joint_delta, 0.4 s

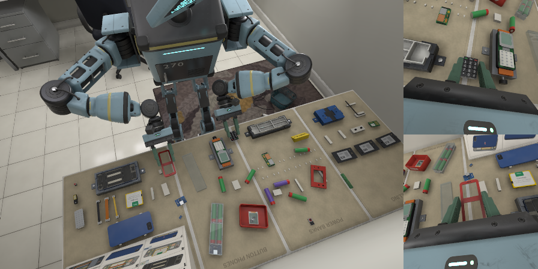R joints 119 45 -109 129 -157 72 94, 540 -152 91, 81 11 -58, 14 -99 1, 46. L joints 115 33 -121 139 -162 99 122, 443 153 31, 80 9 -60, 11 -99 0, 33. Torso joints 408. Camera 926 -66 869, -52 8 -85, 20 98 -3

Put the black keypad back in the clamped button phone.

R500500500500500499500491 L543439575452608500477495
